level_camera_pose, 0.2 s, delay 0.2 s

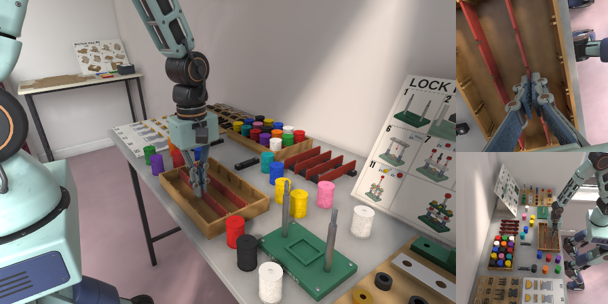R -87 368 574, -1 100 -1, -83 -1 -55, 2. Base. Camera 1184, -2 43 90, 100 5 0
R478592394499600499417499445002 B500500500

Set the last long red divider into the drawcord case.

R478592394500600500417499445017
